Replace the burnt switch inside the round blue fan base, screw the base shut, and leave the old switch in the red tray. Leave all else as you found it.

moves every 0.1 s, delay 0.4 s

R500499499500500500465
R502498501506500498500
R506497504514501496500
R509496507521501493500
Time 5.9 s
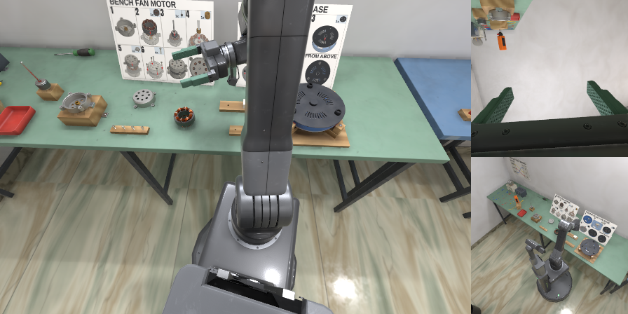C558 R461590378405507469531504405110e514513335

R511495509525500491500
R512495510527499491500
R512495510528499490500
R512494510528498490500
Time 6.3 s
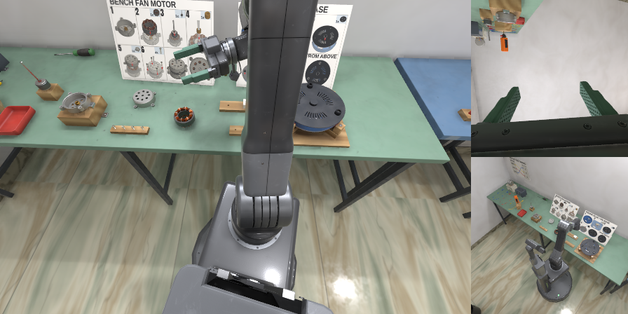C558 R462589379405515472531516406078e514512332

R512494510527496489500
R512495511526495488500
R512494511526495488500
R513494511526494487500
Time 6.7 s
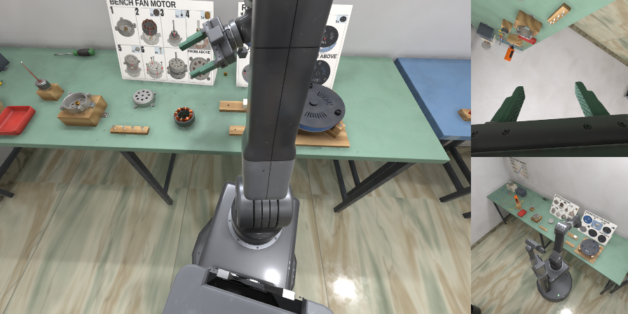C558 R467587384410539481537547419075e514508321

R514493511525493487500
R514493511524492486500
R513494511524491485500
R513493511524491484500
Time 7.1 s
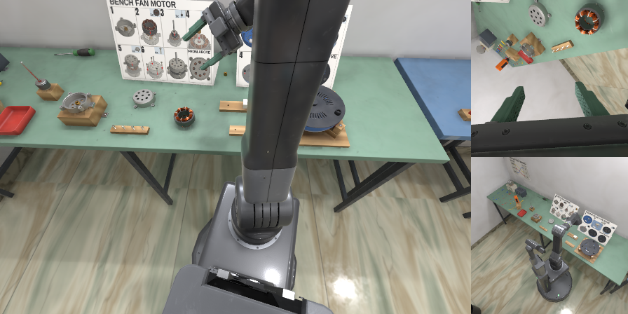C558 R473585389420559495552565445075e514506311

R514493512523490484500
R514493512521490483500
R514492512521490483500
R514492511520489482500
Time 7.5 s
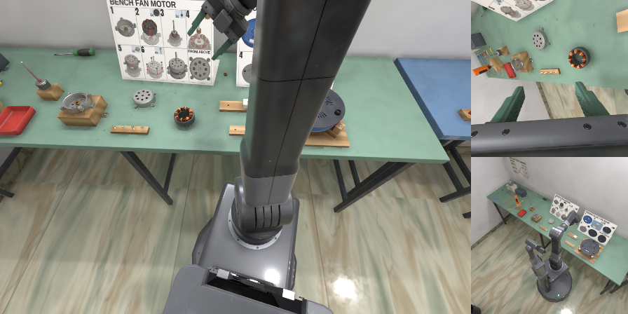C558 R479582394435575510572566478075e514504302

R515492511520489481500
R514491512519489480500
R514490512518489479500
R515491512517489479500
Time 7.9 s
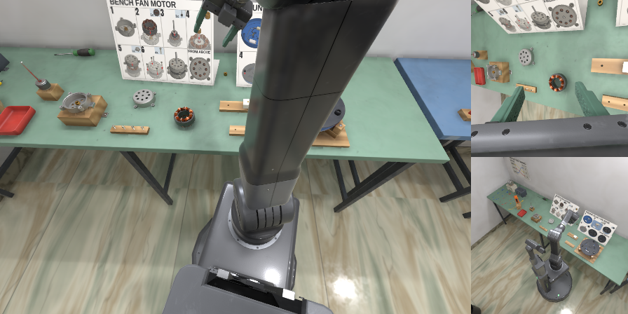C558 R485579399453584526588547509075e514504295

R515491512516489479500
R513491510513490480500
R510492508511492483500
R507495506507495489500
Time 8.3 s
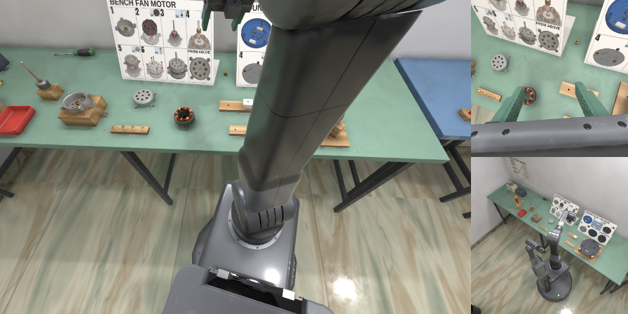C558 R491575405473586543593512534075e515504290

R503498502503498495500
hold
hold
R501500500
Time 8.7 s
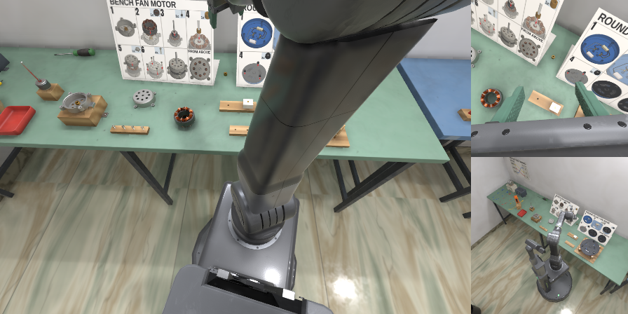C558 R496571409490582556587480546075e516504287

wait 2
B499504501
B498510502
B496517503
B494524505
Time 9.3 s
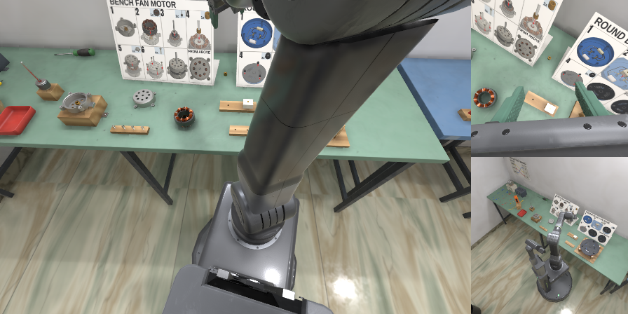C558 R497571409491582557586477546075e516504287

B493531506
B492537507
B490542508
B489547510
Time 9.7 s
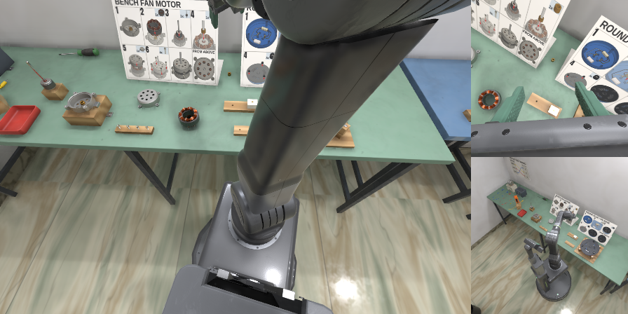C558 R497571409491582557586477546075e517504287

B488552511
B487557511
B485561512
B484564513
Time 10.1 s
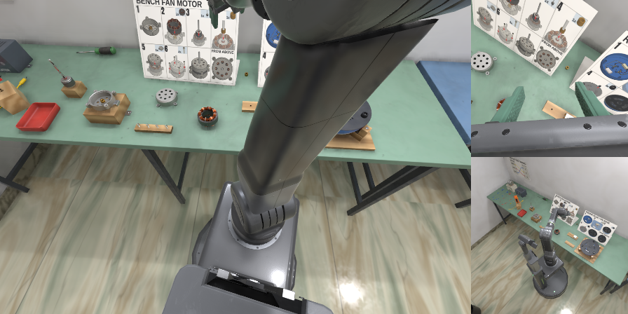C558 R497571409491582557586477546075e519504287

B484567513
B484569513
B484570514
B483570514
